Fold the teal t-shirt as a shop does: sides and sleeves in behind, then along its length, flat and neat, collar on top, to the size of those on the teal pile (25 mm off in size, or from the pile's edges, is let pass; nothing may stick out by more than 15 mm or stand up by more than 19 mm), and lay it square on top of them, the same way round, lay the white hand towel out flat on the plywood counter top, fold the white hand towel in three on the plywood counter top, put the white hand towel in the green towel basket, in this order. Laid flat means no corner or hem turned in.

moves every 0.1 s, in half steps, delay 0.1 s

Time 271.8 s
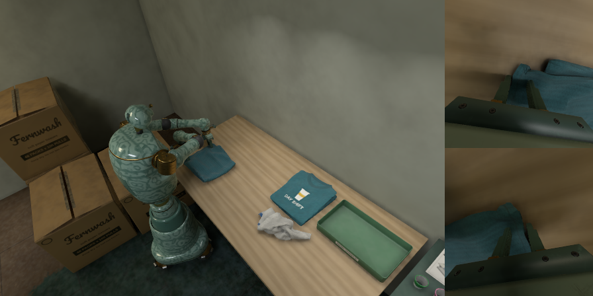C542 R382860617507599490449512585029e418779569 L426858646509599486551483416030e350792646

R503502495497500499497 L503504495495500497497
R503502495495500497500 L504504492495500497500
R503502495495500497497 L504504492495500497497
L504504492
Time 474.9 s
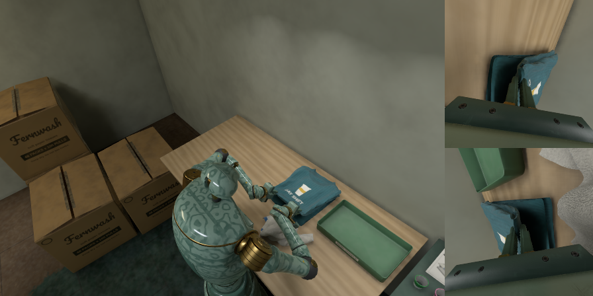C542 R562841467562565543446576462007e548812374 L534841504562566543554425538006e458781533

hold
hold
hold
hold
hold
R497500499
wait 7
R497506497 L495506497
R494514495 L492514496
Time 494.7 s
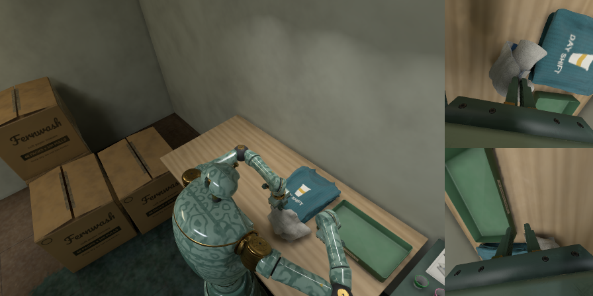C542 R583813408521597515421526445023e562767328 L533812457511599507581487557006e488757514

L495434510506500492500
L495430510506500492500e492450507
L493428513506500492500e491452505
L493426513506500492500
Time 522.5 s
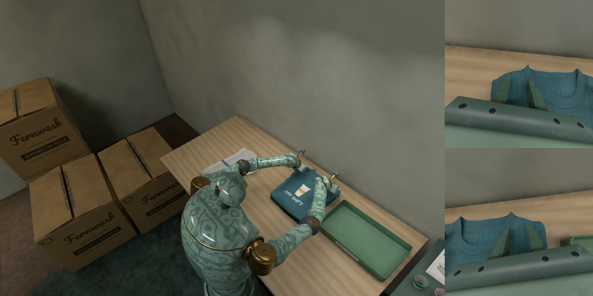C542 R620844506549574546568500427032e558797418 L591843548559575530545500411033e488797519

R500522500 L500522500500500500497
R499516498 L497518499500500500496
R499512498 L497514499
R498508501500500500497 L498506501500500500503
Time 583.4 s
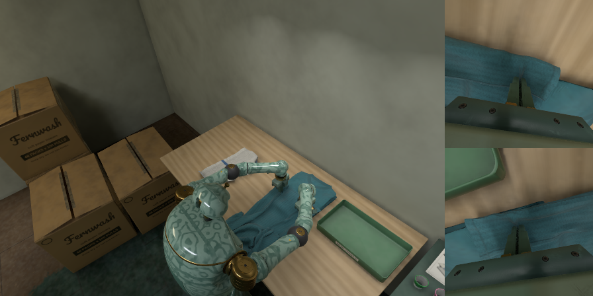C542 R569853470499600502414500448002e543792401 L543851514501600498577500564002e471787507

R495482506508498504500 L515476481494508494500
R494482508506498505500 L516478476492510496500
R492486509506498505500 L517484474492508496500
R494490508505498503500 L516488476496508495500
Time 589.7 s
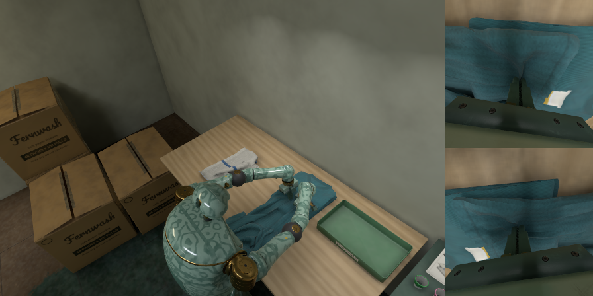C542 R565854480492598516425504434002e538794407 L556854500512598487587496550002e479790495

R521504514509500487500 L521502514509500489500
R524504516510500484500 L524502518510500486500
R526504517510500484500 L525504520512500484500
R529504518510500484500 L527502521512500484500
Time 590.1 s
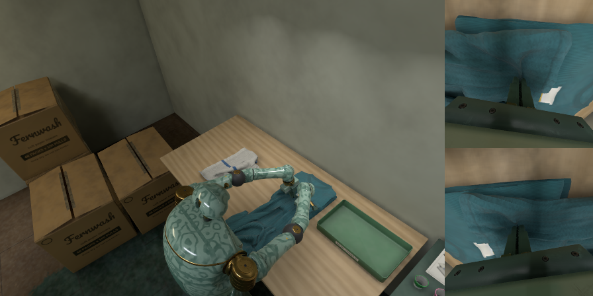C542 R570854483502598522426516434002e539794406 L561853503521598494586484549002e478790496

R526504517510500486500 L525502520510500486500
R521504514509500489500 L522502516509500489500
R513504509 L514504510
hold
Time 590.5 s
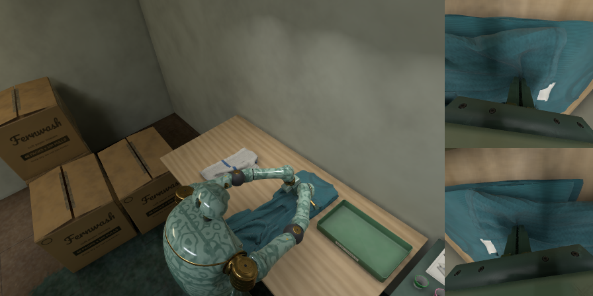C542 R574854486509596527428525435002e539794406 L565853506528596499584475548002e478791495

L503504503501500497500
hold
hold
hold
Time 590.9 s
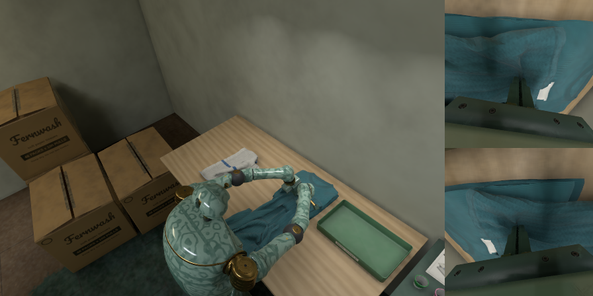C542 R574854486509596527428525435002e539794406 L565853506529596500584475548002e478791496

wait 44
R504506501 L501506504
R504508501501500497500 L501508504
R504508501 L503508501499500498500
R504508499 L501506502
R499506498 L498506501
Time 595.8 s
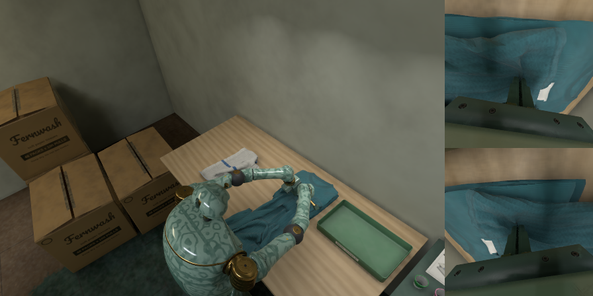C542 R574854486510596528428526435002e539795406 L565853506530595499584474548002e478791496

R494506495 L495506497e493496513
R491506492 L490506495e489496520
R489506491 L486506494e485500526
R484506488 L482508489
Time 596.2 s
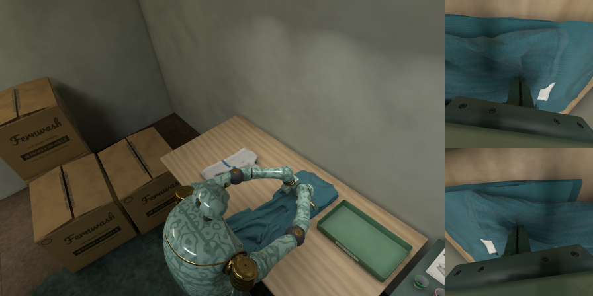C542 R573854485510595528428526436002e541796402 L563853505530595500584474548002e475790501

R481506487e516502476 L481506487
R487506491e510500486
L495506497
L497506499
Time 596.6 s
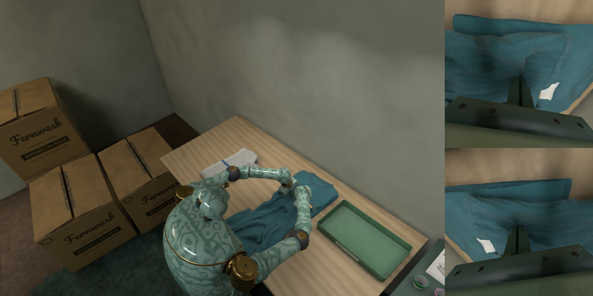C542 R570854483510595528428527436002e544796399 L561854503530595500584473548002e472790504

R499504498
hold
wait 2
R499498498 L500498500
R502490499500500500500 L500492500
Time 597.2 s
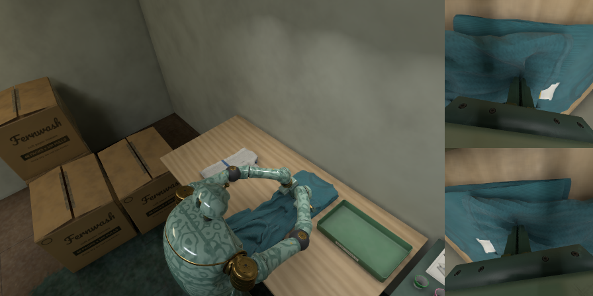C542 R570854483510595528428527435002e544796399 L561853503530595500584474548002e472790504

R505488503501500497500 L503490503502502499500
R508488506503500497500 L508488506505502496500
R516490512506500492500 L516490512508500491500
R524492518509500487500 L524494516509500487500
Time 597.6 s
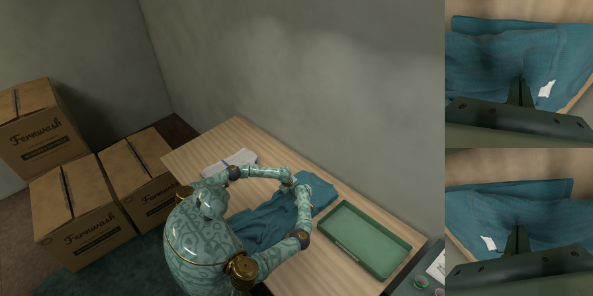C542 R572851485513594530429530436002e544795399 L563851504533594502583470546002e473789504

R529494520510500484500 L529496520510500484500
R532496523512500484500 L534496523512500484500
R532498523510500486500 L534496523510500486500
R529498520509500489500 L531498520509500487500
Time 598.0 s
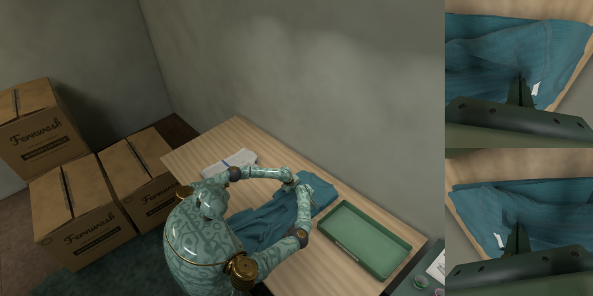C542 R579851489523590537433542439002e542795401 L570850509543590509579458544002e475790501

R529498518509500489500 L527498521509500487500
R524500518507500489500 L524498518507500489500
R521500514505500490500 L521500514506500492500
R518498511506500492500 L519500513506500492500
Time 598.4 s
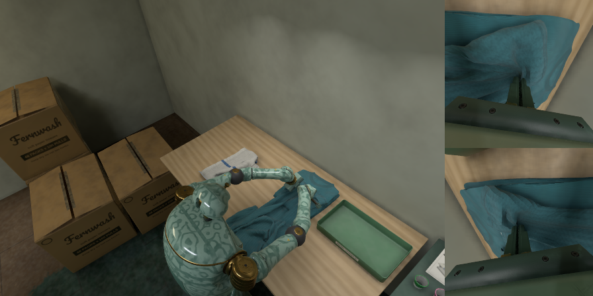C542 R585850493530586541437550441002e540795404 L575850513549586513576450541002e477791498

R511500507 L511500507
hold
hold
hold
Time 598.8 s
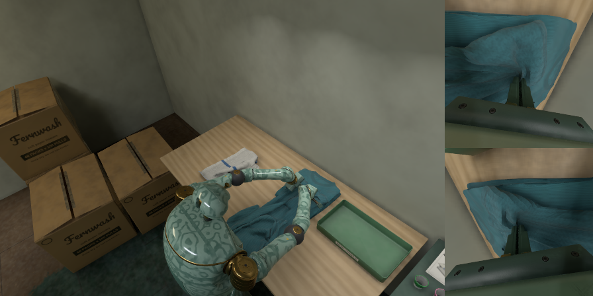C542 R586850494531585543438552442002e539795405 L576850514551585515575448541002e478791497

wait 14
R500492500500500500504 L500494500500500500504
R498486501 L499486498498500501500
R497480499498500501500 L497480499499500503500
R495474497 L497474497499498503500
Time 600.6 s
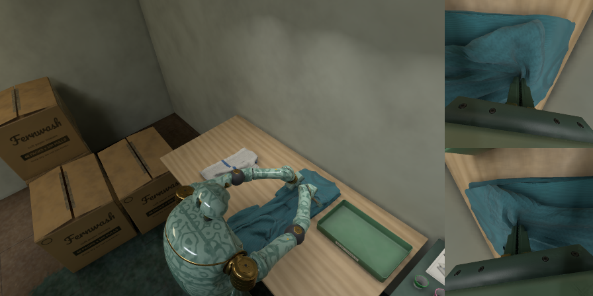C542 R586848494531585542437551442002e540794405 L576848514550585514575449541002e477790497

R492468496499500503500 L494468495499498503500
R492464494497500503500 L492462494497500503500
R489458493495500506500 L489458493495500506500
R487456491494500508500 L487456491494500508500
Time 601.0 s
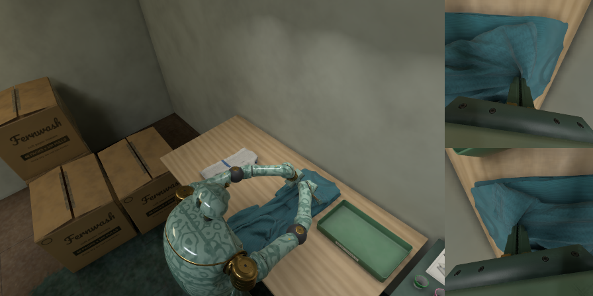C542 R584840493528587540436548441002e542790403 L575840513548587513577452543002e477786500

R484454488494500508500 L484454490494500508500e499468509
R481456487494500508500 L482456489494500508500e495468512
R482458489496500508500 L483460486496500508500
R484466490495500506500 L486466488495500506500
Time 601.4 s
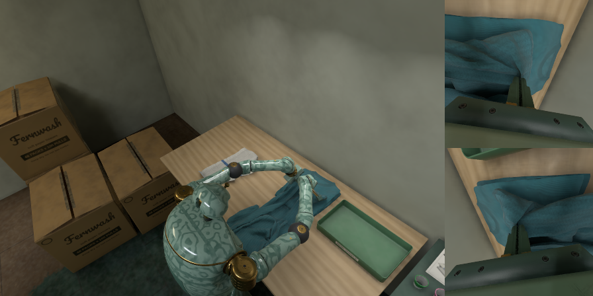C542 R581831490523590537433542439002e544786402 L571830510543590509579458544002e476780502

R492480494 L492480494
hold
hold
hold
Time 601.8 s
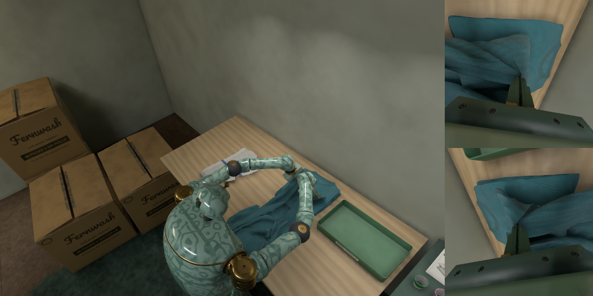C542 R580828490522591536433541438002e544784402 L570828510541591508580460545002e475778503

L497498499
hold
hold
hold
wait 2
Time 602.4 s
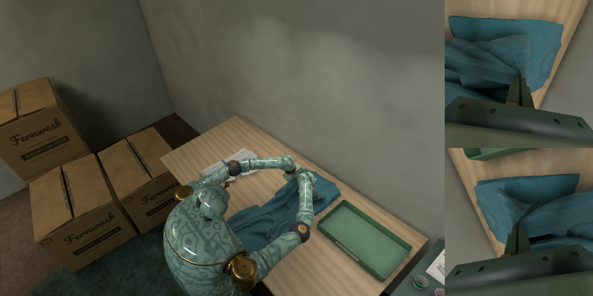C542 R580828490522591536433541438002e544784402 L570828509542591508580460545002e475778503

hold
R501490496501502502500 L495492504
R503482491503504503500e511486488 L488484508497498499500
R506474486503504503500 L482476510497496499500
R505470482503504503500 L476470512497496499500
R507466477506506505500 L471466515495496497500
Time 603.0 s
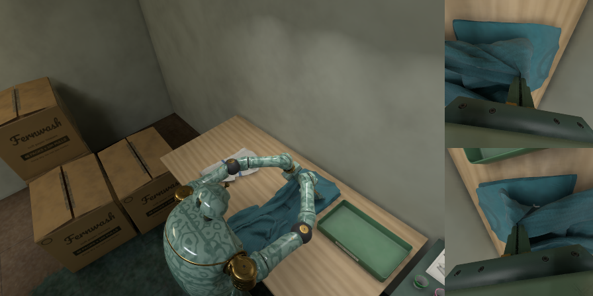C542 R581824488521591537430540441002e547782398 L568824511542590508579460547002e471776508

R508460472506508505500 L465460517495496497500
R508454466506508505500 L460456519495496497500
R507450462506506505500 L453452519495496497500
R507446454 L448446520495498497500
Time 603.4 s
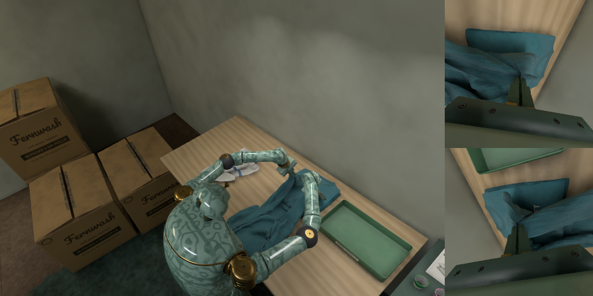C542 R583816481521589540426541447002e552779390 L560816515544590506576459551002e462772517

R502442447503500503500 L443444520
R498440440503498503500 L441442518497500499500
R496442434503498503500 L438442517496502499500e443472532
R493444435 L438442517496502499500e446472527
